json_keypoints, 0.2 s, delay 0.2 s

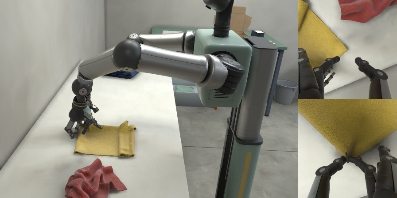R 669 -168 828, 7 -3 -100, 52 86 1, 0, tips 0 -10 144, 23 83 143, 0 8 145, -23 86 142. L 635 93 925, 13 -12 -98, 71 70 1, 38, tips 0 29 145, 23 -101 131, 0 -27 147, -23 -103 129. Base. Camera 344 1246 1625, -1 -91 -41, -100 -1 5
{"right": {"points": [660.4, -164.0, 947.4, 663.8, -176.7, 827.7, 674.3, -159.3, 827.8], "thumb": [0.0, -10.1, 144.2], "index": [23.0, 83.0, 143.3], "middle": [0.0, 7.9, 145.1], "ring": [-23.0, 85.7, 141.9]}, "left": {"points": [620.0, 106.7, 1043.3, 655.9, 113.1, 925.3, 614.6, 72.3, 924.8], "thumb": [0.0, 28.8, 144.9], "index": [23.0, -101.0, 130.7], "middle": [0.0, -26.9, 146.7], "ring": [-23.0, -102.6, 129.3]}, "base": [0.0, 0.0, 0.000]}

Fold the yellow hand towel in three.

{"right": {"points": [657.3, -171.7, 987.4, 673.1, -185.2, 868.8, 681.2, -166.9, 869.5], "thumb": [0.0, 14.9, 130.2], "index": [23.0, 81.8, 143.9], "middle": [0.0, -27.0, 122.1], "ring": [-23.0, 82.0, 143.4]}, "left": {"points": [619.3, 106.7, 1043.7, 655.4, 113.1, 925.8, 613.9, 72.1, 925.3], "thumb": [0.0, 29.1, 145.3], "index": [23.0, -103.5, 128.2], "middle": [0.0, -26.8, 146.7], "ring": [-23.0, -102.6, 129.5]}, "base": [0.1, 0.1, 0.000]}
